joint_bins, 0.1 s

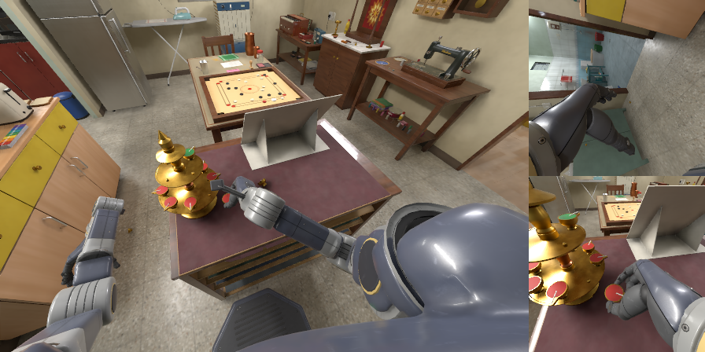R joints 36 24 -78 124 -5 -89 87, 437 -25 953, 26 51 -82, 89 -46 0, 21, tips 15 22 124, 15 71 125, 6 45 63, -10 42 56, -22 42 51. L joints 27 46 -32 35 -22 -105 66, 431 468 761, -64 1 -77, -1 -100 0, 96, tips 15 12 123, 21 -106 124, 4 -106 125, -13 -107 122, -28 -104 102. Torso joints 581. Base. Head -20 50. Camera 105 -26 1438, 60 -22 -77, -34 -94 0

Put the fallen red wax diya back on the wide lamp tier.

106 141 140 121 128 115 145 15 128 128 128 128 128 128 128 128 128 128 128 128 128 128 128 128 128 128 129 128 127 128 255 128 128 128 128 128 128 128 128 128 128 128 128 128 128 128 127 128 128 128 128 128
